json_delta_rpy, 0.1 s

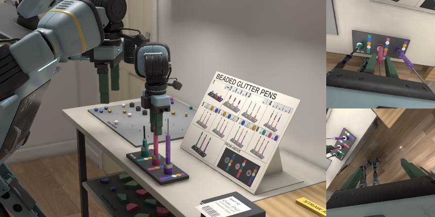R 424 -288 1133, 0 0 -100, 0 -100 0, 110. L 501 3 932, 0 0 -100, 51 -86 0, 25. Base. Camera 688 -1443 1454, -11 95 -30, 99 11 0

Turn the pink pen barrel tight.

{"left": {"position": {"x": 0.3, "y": 0.0, "z": -0.3}, "rotation": {"roll": 0.0, "pitch": 0.0, "yaw": 11.5}}}
